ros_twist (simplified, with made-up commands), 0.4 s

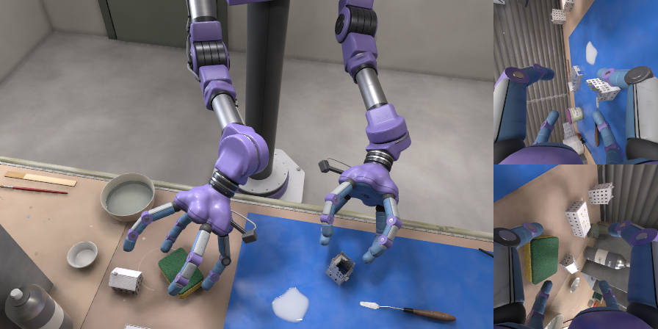R 843 -496 92, 44 -70 -56, -39 -71 59, 164, tips 0 -92 179, 91 0 179, 0 92 179, -92 0 179. L 909 -128 106, 69 -63 -35, -66 -36 -66, 116, tips 0 68 179, 68 0 179, 0 -68 179, -68 0 179. Camera 1225 -462 825, -62 20 -76, 29 96 2

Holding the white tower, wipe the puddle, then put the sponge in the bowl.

right_twist: {linear: {x: 0.004, y: -0.003, z: -0.029}, angular: {x: 0.00, y: 0.00, z: 0.00}}
right_gripper: {position: 0.145}
right_thumb: {thumb_x: 0.000, thumb_y: 0.027, thumb_z: -0.002}
right_index: {index_x: -0.013, index_y: 0.000, index_z: -0.002}
right_middle: {middle_x: 0.000, middle_y: -0.013, middle_z: -0.002}
right_ring: {ring_x: 0.011, ring_y: 0.000, ring_z: -0.002}
left_twist: {linear: {x: 0.039, y: -0.021, z: -0.043}, angular: {x: -0.03, y: -0.05, z: 0.25}}
left_gripper: {position: 0.104}
left_thumb: {thumb_x: 0.000, thumb_y: -0.015, thumb_z: 0.000}
left_index: {index_x: -0.017, index_y: 0.000, index_z: 0.000}
left_middle: {middle_x: 0.000, middle_y: 0.017, middle_z: 0.000}
left_ring: {ring_x: 0.017, ring_y: 0.000, ring_z: 0.000}
